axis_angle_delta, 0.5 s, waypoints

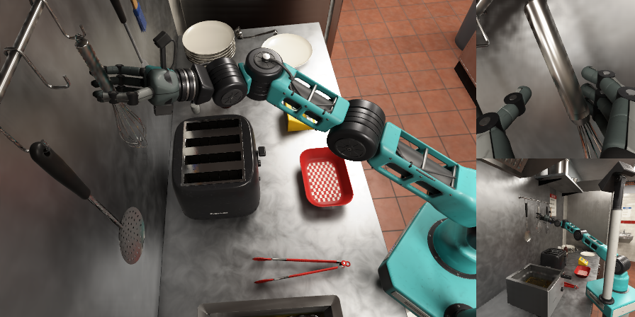R 685 426 1412, 40 85 35, 90 -28 -34, 52, tips 0 -34 122, 19 33 123, 0 33 123, -19 33 123. Camera 240 542 1792, 40 -35 -85, -74 -67 -7

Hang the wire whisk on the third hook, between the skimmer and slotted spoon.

position: -0.4 -1.2 0.0; rotation: 0.94 -0.22 0.26 0.1; gripper: 5.4; thumb: 0.0 -0.1 0.0; index: 0.0 0.0 0.0; middle: 0.0 0.1 0.0; ring: 0.0 0.1 0.0
